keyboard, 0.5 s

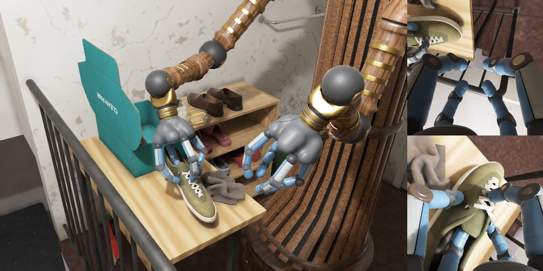R -46 663 882, 28 86 -42, -84 0 -55, 51, tips 0 -40 176, 44 0 176, -1 30 176, 2 -1 172. L 144 537 704, -50 87 3, 86 50 -15, 44, tips 0 32 179, 32 0 179, 0 -32 179, -32 0 179. Base. Camera 777, 1 51 86, 100 -1 0

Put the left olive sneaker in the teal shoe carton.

R> d19 r80 w27 k2 l1 x17 index 0 1 0 middle -1 1 1
